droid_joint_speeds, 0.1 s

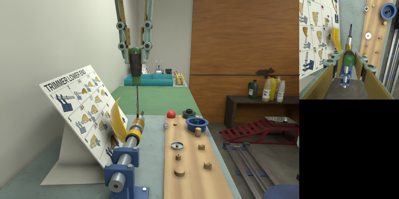R joints -24 47 60 0 74 115, 915 387 321, 0 0 -100, -100 3 0, 31. Torso joints 147. Base. Camera 833 904 347, 9 -96 -28, -100 -9 -1

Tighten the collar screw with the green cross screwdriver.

[0.00, 0.00, 0.01, 0.01, -0.02, 1.44, 0.88, 0.000, 0.000, 0.000, 0.00]
